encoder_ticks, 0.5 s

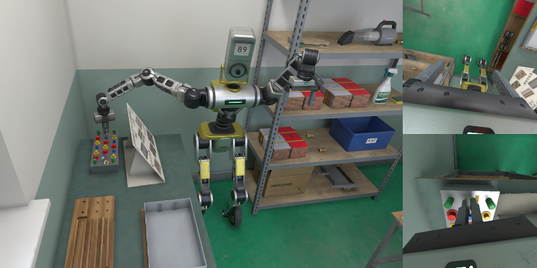R joints 74 135 -113 66 117 -65 87, -103 -707 81, 0 0 -100, -26 97 0, 8. L joints 152 13 -135 55 -30 110 -152, 437 162 517, 0 0 -100, 0 -100 0, 110. Torso joints 405. Base. Camera 1486 -526 1109, -81 21 -56, 20 98 7
2892,3583,760,2796,3375,1311,3043,8,3782,2197,516,2676,1706,3299,318,110,405,0,0,2048

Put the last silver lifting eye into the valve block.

2813,3552,713,2797,3491,1374,3672,0,3781,2194,516,2675,1706,3299,318,110,405,0,0,2048
